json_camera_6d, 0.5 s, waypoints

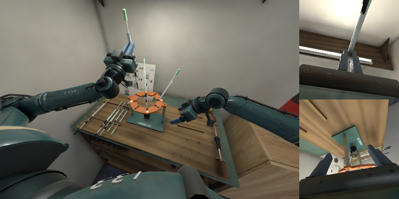R 140 82 516, -48 42 77, -56 54 -63, 95. L -80 -223 412, 29 -88 37, -95 -21 24, 8. Base. Head 19 40. Camera 1329, 0 -77 -64
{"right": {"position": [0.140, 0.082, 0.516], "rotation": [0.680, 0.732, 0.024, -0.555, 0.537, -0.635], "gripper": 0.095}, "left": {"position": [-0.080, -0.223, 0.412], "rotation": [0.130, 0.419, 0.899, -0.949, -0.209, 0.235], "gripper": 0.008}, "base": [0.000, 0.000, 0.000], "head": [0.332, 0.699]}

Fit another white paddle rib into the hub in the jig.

{"right": {"position": [0.140, 0.082, 0.516], "rotation": [0.680, 0.733, 0.025, -0.555, 0.537, -0.635], "gripper": 0.095}, "left": {"position": [-0.015, -0.105, 0.372], "rotation": [-0.036, 0.240, 0.970, -0.999, 0.021, -0.042], "gripper": 0.000}, "base": [0.000, 0.000, 0.000], "head": [0.331, 0.699]}
